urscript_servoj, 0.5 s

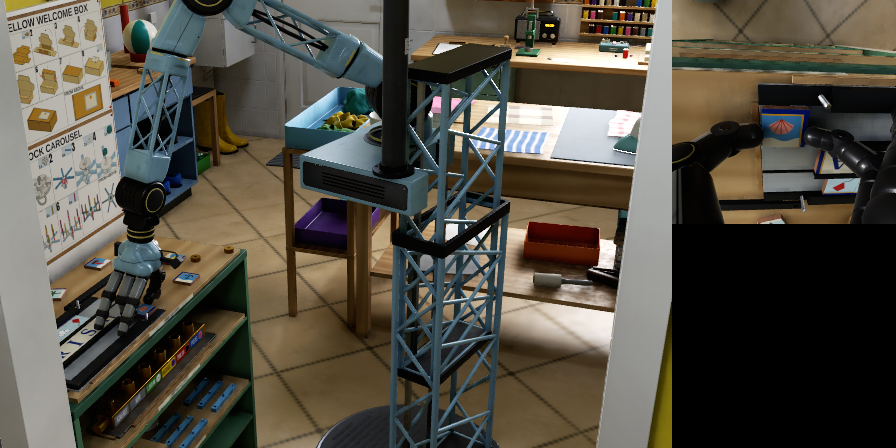R joints -47 54 13 109 -42 16 -12, 411 533 29, 6 8 -99, -28 96 6, 41, tips 0 -33 158, 30 118 162, 0 32 160, -30 116 163. Torso joints 687. Base. Camera -979 1642 978, 55 -74 -40, -80 -59 -1
servoj([-0.8159, 0.9493, 0.2192, 1.8954, -0.7332, 0.2732, -0.2116])
rq_move(186)
set_thumb([0.000, -0.033, 0.158])
set_index([0.030, 0.118, 0.162])
set_middle([0.000, 0.032, 0.160])
set_ring([-0.030, 0.116, 0.163])
set_torso([0.687])
set_base([0.000, 0.000, 0.0000])

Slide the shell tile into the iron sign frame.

servoj([-0.7332, 0.9814, 0.3101, 1.8493, -0.6543, 0.3697, -0.3351])
rq_move(188)
set_index([0.030, 0.118, 0.163])
set_ring([-0.030, 0.117, 0.163])
set_base([0.000, 0.000, 0.0002])
